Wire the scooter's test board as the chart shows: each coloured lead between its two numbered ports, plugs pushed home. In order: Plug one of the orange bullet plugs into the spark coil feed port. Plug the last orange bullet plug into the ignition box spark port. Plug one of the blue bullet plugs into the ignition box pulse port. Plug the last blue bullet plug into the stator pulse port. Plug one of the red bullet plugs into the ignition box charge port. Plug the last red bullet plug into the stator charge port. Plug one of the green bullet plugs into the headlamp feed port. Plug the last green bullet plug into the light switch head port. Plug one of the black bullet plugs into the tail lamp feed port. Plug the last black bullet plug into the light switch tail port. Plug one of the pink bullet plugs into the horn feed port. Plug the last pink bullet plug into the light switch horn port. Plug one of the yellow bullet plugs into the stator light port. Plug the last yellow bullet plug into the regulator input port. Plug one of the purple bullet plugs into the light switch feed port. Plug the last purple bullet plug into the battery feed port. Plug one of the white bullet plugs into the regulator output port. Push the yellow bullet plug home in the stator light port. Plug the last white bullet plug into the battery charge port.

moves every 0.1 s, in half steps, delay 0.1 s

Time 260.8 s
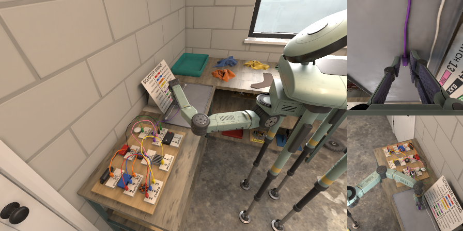C540 R505691516515594531410500544020e526648414

R500500500500500500487
hold
hold
hold
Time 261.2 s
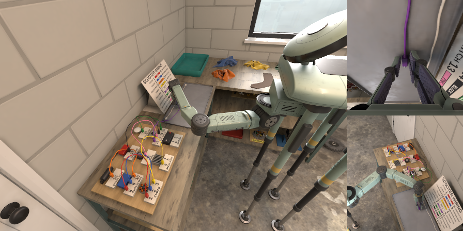C540 R505691516515594531410500544017e526648414

hold
hold
hold
hold
R498488494499502503500
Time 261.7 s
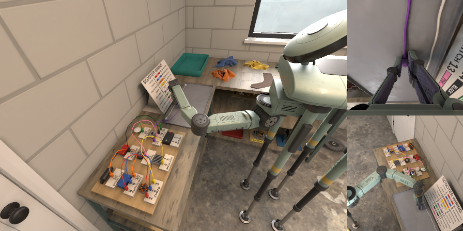C540 R505691516515594531410500544012e526649414

R498472488500504504500
R497450480498508511500
R496434472496514518500
R495428463496520523500
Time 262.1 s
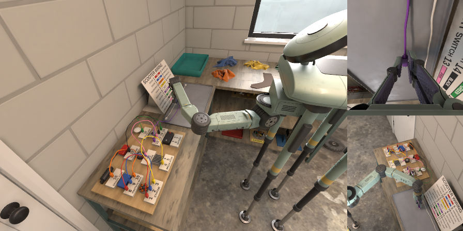C540 R504684513511595529412496548012e527645412

R495428457495524527500
R495432451494524530500
R498434449494524530500e514464458
R499436445494526530500e517466455
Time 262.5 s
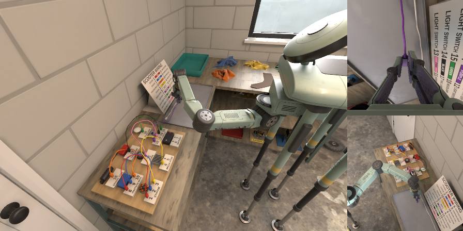C540 R503668503494597525425479563012e529633403

R499438445493526528500
R499440445493524528500
R499440445494524530500
R499442441494524530500
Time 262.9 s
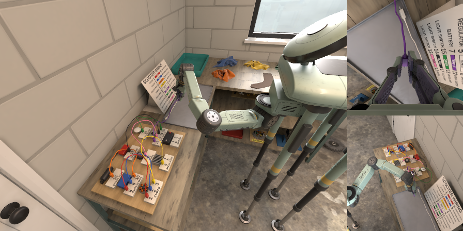C540 R503655491478595524443468576012e534626393

R499442439494526530500
R500446438494526530500
R500450436496524529500
R498456432495524527500
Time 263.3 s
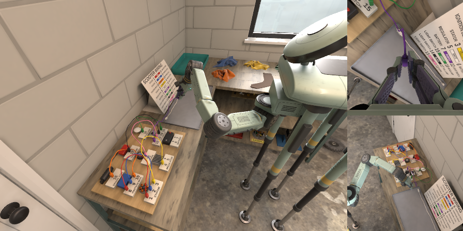C540 R503644478462589526466461586012e542623380

R497462429493524528500
R498470426494524530500
R499476423494524530500
R500480419494526530500e553552425
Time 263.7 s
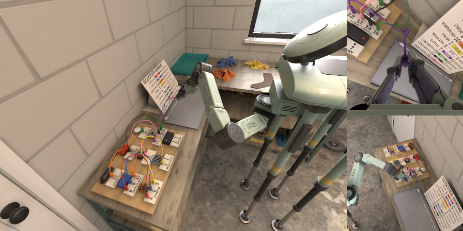C540 R503638465450582529487459591012e548625369

R499486417494526530500
R498494415496524529500
R498500415496524529500
R500506419496524529500
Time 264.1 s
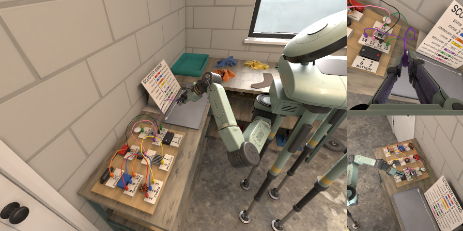C540 R503635446439569538515463592012e564642351

R500512419494524530500
R499524422494524530500
R498534426494526530500
R498550437493526528500
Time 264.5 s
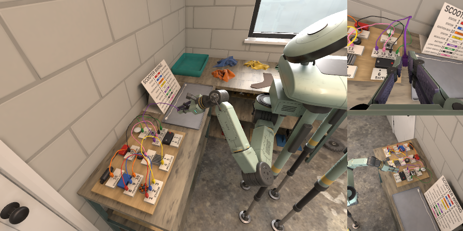C540 R503639430432557547538473588012e580664343

R499564447494526530500
R499574464494524530500
R500578477494524530500
R498584490493524528500
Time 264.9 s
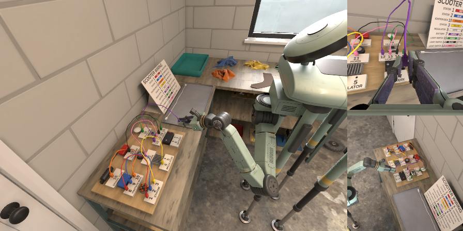C540 R503652422431546556556485582012e592685346

R496586500495522525500
R487584511495518521500
R479578518497512514500
R474560527498506507500
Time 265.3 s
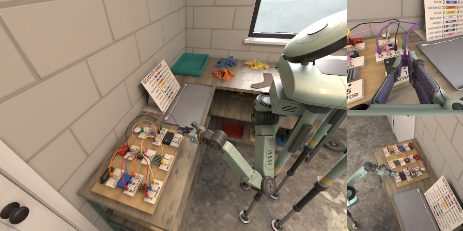C540 R500671423432535565569498572012e604711361

R473542529
R477524524
R482510515
R492502507
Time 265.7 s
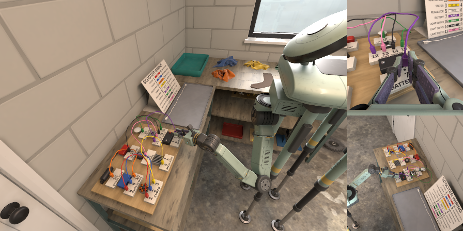C540 R495677428433535565570500572012e602714365

hold
R500500500
hold
hold
R501508497501500502500
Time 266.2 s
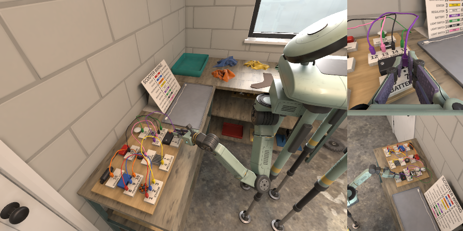C540 R495677428433535565569500572012e601714365

R501516497501500504500
R501520497
R500522500
R500524500
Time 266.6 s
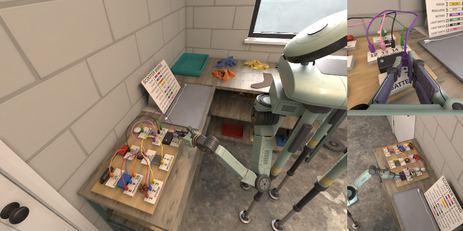C540 R495681428432533565569500572012e604717368

R500524500
R500528500
R498530501
R497526503
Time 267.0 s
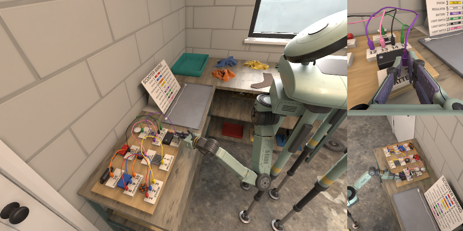C540 R496683428431531566569501572012e607720372

hold
R497508503496502495500
R497498503
R497496503
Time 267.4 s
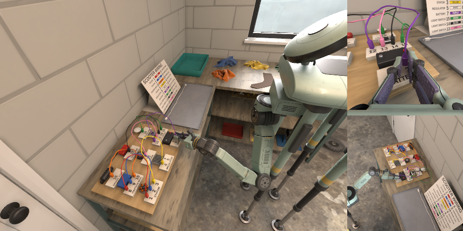C540 R495683428432532566570500572012e606719370

hold
hold
hold
hold
R500498500501500502510
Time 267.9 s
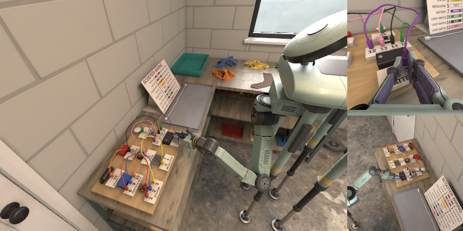C540 R495683428433534566570500572012e605718369

R500498500501500502508
hold
hold
hold
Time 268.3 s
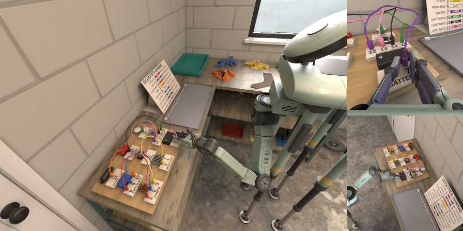C540 R495683428432533566570501572020e605719370

R498500501
R497498503
R494492507
R494490507
R495494504
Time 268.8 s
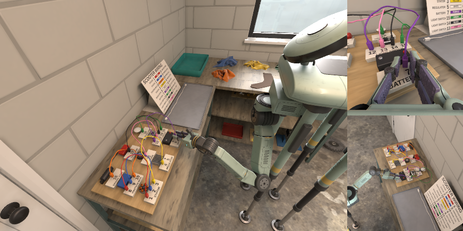C540 R495682429432533566570500572020e604718369

hold
hold
R500500500500500500487
hold
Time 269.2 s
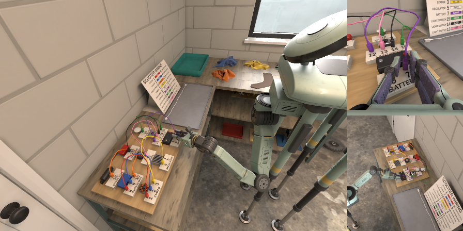C540 R494681429432533566570501572020e603717369

hold
hold
hold
hold
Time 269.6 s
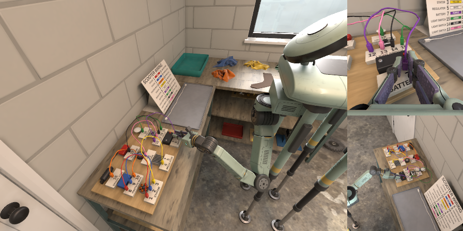C540 R494681429432533566570500572012e603717369

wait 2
R500506500
R500510500
R498516501497500499500
R498518501
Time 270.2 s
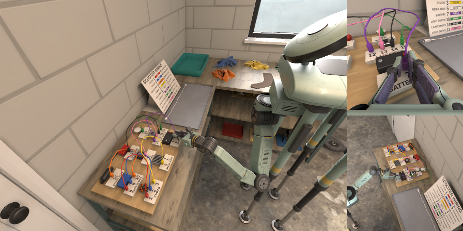C540 R494682429432532566570501572012e604718370

R498518501
R498516501
R498508501
R498498501
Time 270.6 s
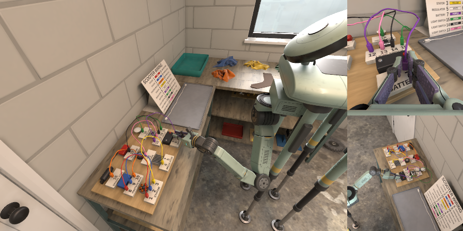C540 R494682429432531566570501572012e604718370

R498496501
hold
hold
hold
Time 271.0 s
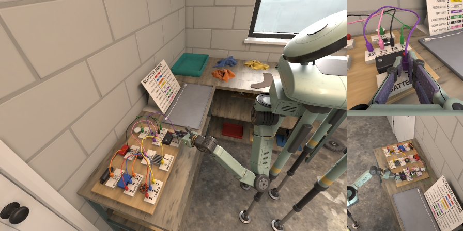C540 R494682429433534566570501571012e603717368

R500500500500500500510
R500500500500500500508
hold
R500502500
hold
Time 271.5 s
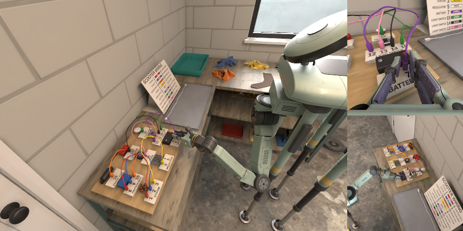C540 R494682429433534566570501571020e603717368

hold
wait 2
R510496492
R521488482
R534472466
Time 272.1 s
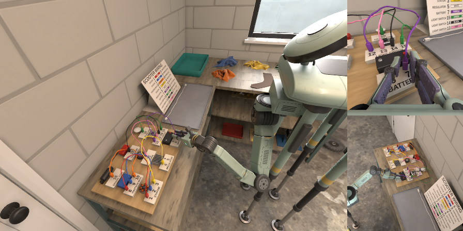C540 R494682429433534566570501571020e603717368

R543456461
R539434466496502500500
R527418481491506499500
R511412500482510496500
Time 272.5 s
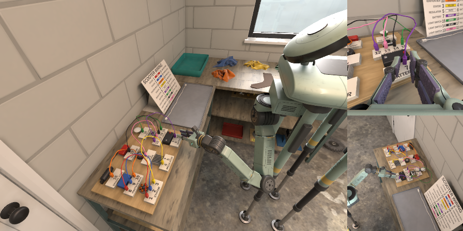C540 R502673422433535565570501571020e607713363

R500414513475514495500
R493418522470518494500
R492420524470520494500
R490426529468520495500
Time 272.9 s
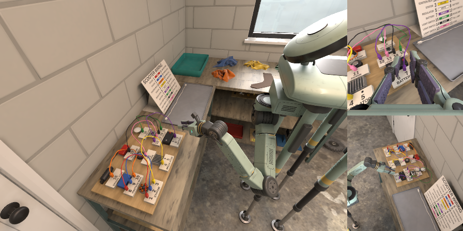C540 R503653424442550564578511562020e589681345

R487430535467520493500
R483438545467518493500
R480446554467518493500
R478458561466518495500
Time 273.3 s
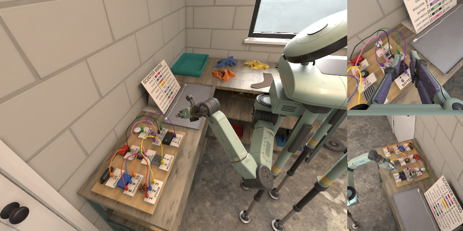C540 R500641430452566559585518549020e576660345

R476470567466518495500
R474482569468518495500
R471490572467520493500
R471500572467518493500
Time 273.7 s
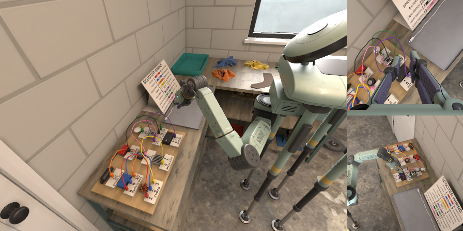C540 R495634446464582545592524529020e556634359

R470508575466518495500
R471518572466518495500
R473524570468518495500
R475534565468518495500
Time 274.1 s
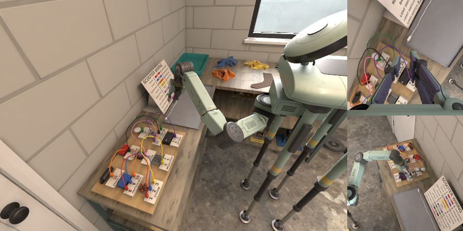C540 R489635459473591530596524513020e547623372

R475542560468520495500
R479552553466520494500
R481560547466518494500
R483566540468518495500
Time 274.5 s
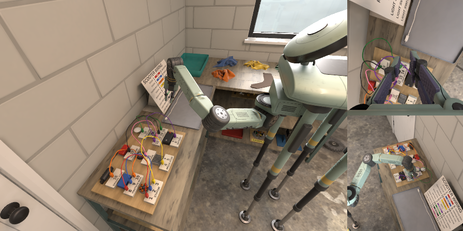C540 R484644472481598511598520493020e537618392

R485572535468518495500
R488574530468518495500
R490574529466520495500
R489574528468518495500
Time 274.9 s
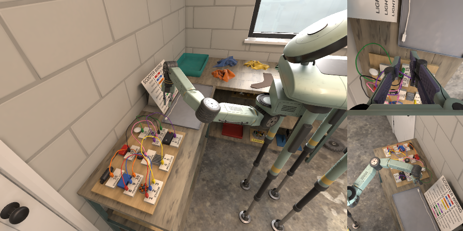C540 R481660480486598488596510475020e531620412

R489572528470516494500e489516573
R490566525477514496500e494506564
R491554522484510497500e497506550
R494536513492506501500
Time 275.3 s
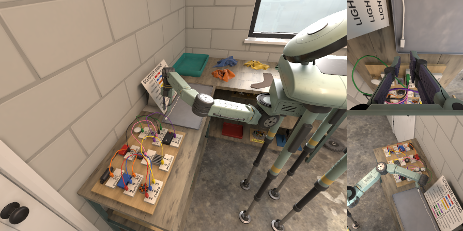C540 R479675485488595470593500463020e529622425

R496522508498502501500
R500512504
hold
hold
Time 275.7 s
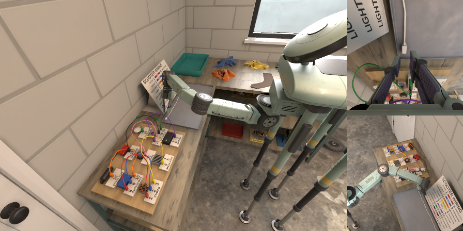C540 R478679487488594468592499462020e529624427

hold
R499512498500502500500
R499526498
R499540498500502500500
R500546500501502502500
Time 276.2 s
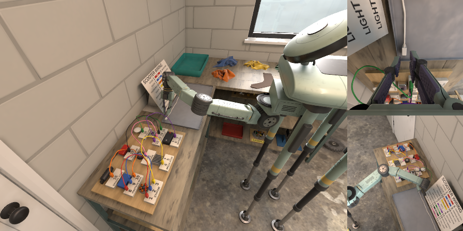C540 R478682487487594468592499461020e528626426

R502542499
R502532499500502500500
R500518500
R500510500
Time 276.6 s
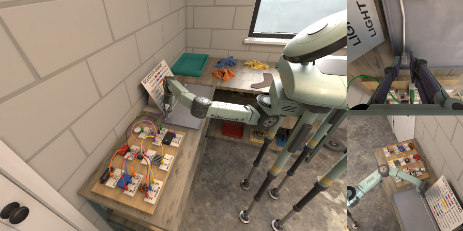C540 R478690487486594469592500460020e528629425

hold
R500502500500500500492
R496500501
R496500501500500500488
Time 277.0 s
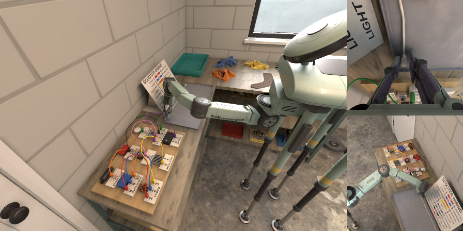C540 R478691487486594469591500460016e528629425

hold
hold
hold
hold
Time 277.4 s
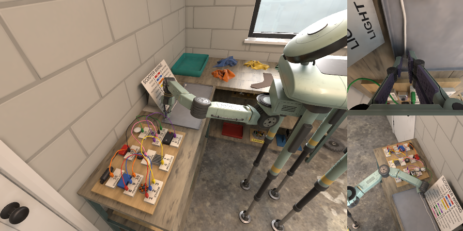C540 R478691487486594469591500460012e528629426

hold
R500486500503500501500
R499470498504498500500
R500442494510492503500
R500418489517488505500
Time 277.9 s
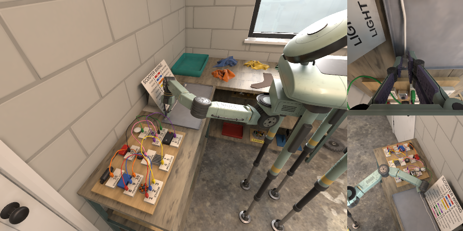C540 R478687487486595471592501460012e528626424

R500402483524484506500
R502398478530482506500
R501396474533480507500
R502394471533478507500
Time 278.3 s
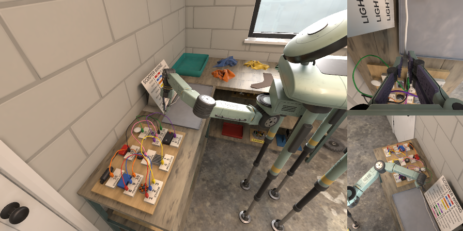C540 R478667483484598486595512473012e532617411

R503396469531478508500
R504400464533478507500
R506404453533480507500
R506410442533480507500e535492417
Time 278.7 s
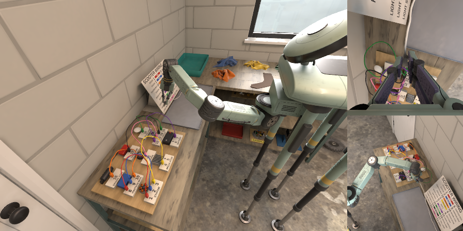C540 R479646476479598506597522492012e538611396

R508424431531478508500e539502411
R510440417531478508500
R511458409533480507500
R513470397533480507500
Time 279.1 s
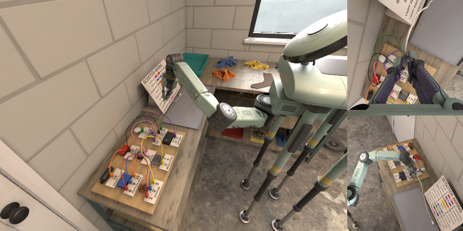C540 R480632463471593521596527509012e545612382

R513484393533480507500
R513494391533478507500
R514502394531480508500
R513506393531480508500
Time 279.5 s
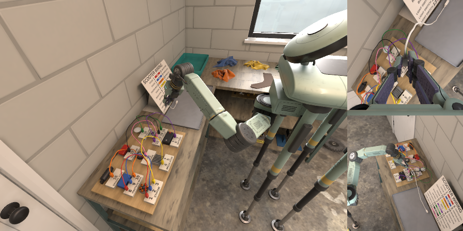C540 R483628442461584537591528530012e558622360

R515510390533480507500
R513516393533480507500
R514530399531480508500
R514544405531478508500
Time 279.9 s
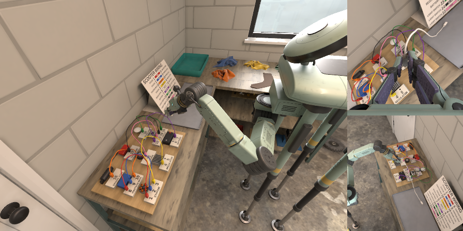C540 R487630417449570550583524551012e579644342

R512560412533478507500
R511572426531480508500
R509588437531480508500
R506594449531480508500
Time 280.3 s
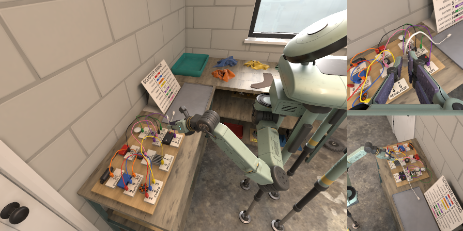C540 R489643400437554555572515567012e596669339

R504600458531480508500
R499602464528480507500
R489598470523484504500
R476586477516490503500
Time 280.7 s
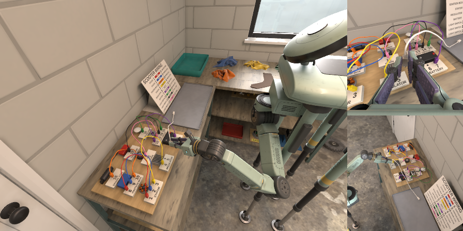C540 R490664391426538556561503579012e608695348

R465566487
R460548496502498499500
R467524502
R478510504
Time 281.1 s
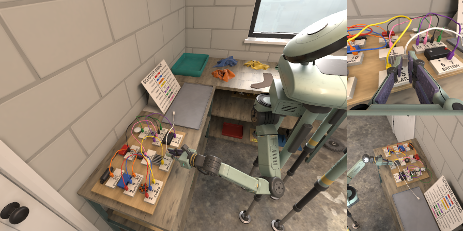C540 R483676389424535556559499581012e606701352

R490502502
hold
hold
R500500500
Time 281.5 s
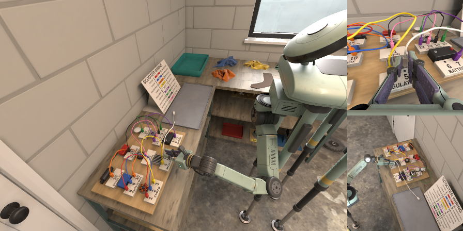C540 R481677389424535555559500581012e605701352

R500500500501500502500
hold
hold
hold
